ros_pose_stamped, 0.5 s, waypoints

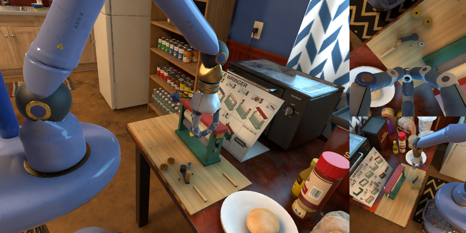R 466 -70 213, 0 0 -100, 86 50 0, 11, tips 0 -14 146, 11 7 146, -11 7 146. Base. Camera 101 -522 606, 44 74 -51, 88 -46 9
pose: {position: {x: 0.4665, y: -0.0702, z: 0.2132}, orientation: {x: -0.499, y: -0.867, z: -0.002, w: 0.001}}
gripper: {position: 0.0106}
thumb: {thumb_x: 0.0000, thumb_y: -0.0142, thumb_z: 0.1459}
index: {index_x: 0.0112, index_y: 0.0065, index_z: 0.1457}
middle: {middle_x: -0.0109, middle_y: 0.0067, middle_z: 0.1458}
base: {forward: 0.0000, left: 0.0000, turn_left: 0.000}

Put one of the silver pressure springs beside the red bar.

pose: {position: {x: 0.5548, y: -0.0361, z: 0.2571}, orientation: {x: -0.498, y: -0.867, z: -0.003, w: 0.003}}
gripper: {position: 0.0000}
thumb: {thumb_x: 0.0000, thumb_y: -0.0107, thumb_z: 0.1447}
index: {index_x: 0.0053, index_y: 0.0035, index_z: 0.1428}
middle: {middle_x: -0.0050, middle_y: 0.0034, middle_z: 0.1427}
base: {forward: 0.0002, left: -0.0002, turn_left: 0.000}
